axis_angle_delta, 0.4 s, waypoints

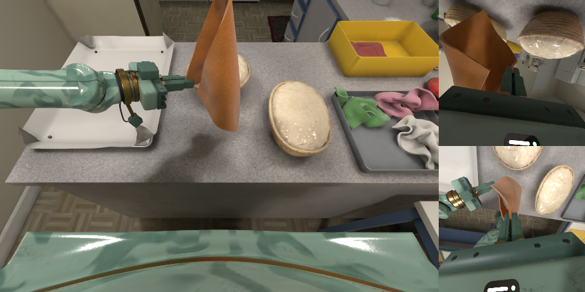R 457 -7 385, -1 1 -100, 39 -92 -1, 3. L 481 78 182, 46 -83 -31, 87 49 -1, 3. Base. Head 0 60. Camera 119 0 498, 50 0 -87, 0 -100 0

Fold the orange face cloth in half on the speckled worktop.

right position: -0.6 -0.6 -0.2; rotation: 0.47 -0.15 0.87 9.3; gripper: 0.0
left position: -0.9 1.2 1.2; rotation: 0.83 0.32 -0.45 6.7; gripper: 0.0
base: 0.0 0.0 0.0
